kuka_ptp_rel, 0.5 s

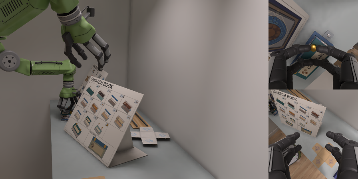R joints 19 -13 96 39 90 -137 82, 553 -200 400, 33 52 -79, 84 -54 0, 63, tips 18 -40 147, 18 40 147, -18 40 147, -18 -40 147. L joints 34 -18 51 54 34 -105 47, 389 404 33, 0 0 -100, -67 -74 0, 9, tips 18 13 130, 18 -13 130, -18 -6 130, -18 6 129. Torso joints 831. Base. Camera 604 -985 496, 10 97 -22, 99 -9 6

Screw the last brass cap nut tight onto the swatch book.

R: PTP_REL {A1 -0.02, A2 0.06, A3 -0.03, A4 -0.03, A5 -0.01, A6 0.01, A7 0.01}
R: GRIP(64.1)
L: PTP_REL {A1 0.12, A2 0.69, A3 -0.83, A4 0.32, A5 0.10, A6 0.04, A7 -8.26}
L: GRIP(0.0)
